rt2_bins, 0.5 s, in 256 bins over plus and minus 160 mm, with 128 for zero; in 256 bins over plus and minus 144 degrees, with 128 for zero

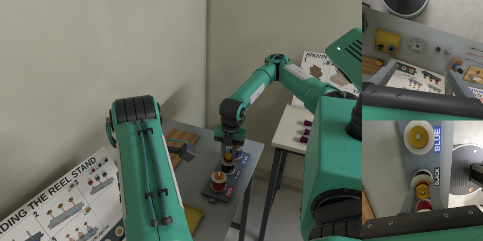R 404 -227 899, 0 1 -100, -100 -2 0, 28. L 464 286 1168, 0 0 -100, 0 100 0, 110. Base. Camera 228 643 1644, 33 -77 -55, -93 -37 -3

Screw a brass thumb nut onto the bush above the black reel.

0 128 129 128 128 128 128 163 128 128 128 128 128 128 0 128 128 128
